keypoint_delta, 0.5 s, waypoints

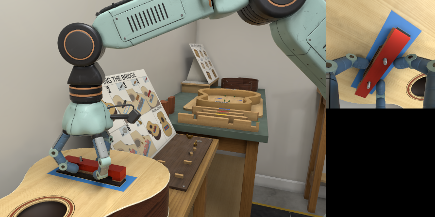R -144 253 478, -1 100 2, -36 1 -93, 48, tips 0 -32 133, 29 17 132, -26 15 133. Base. Camera 354, 0 24 97, 100 -2 0

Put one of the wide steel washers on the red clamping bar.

R501479502497500489504500509t500504499i494497500m504498500 B500500500
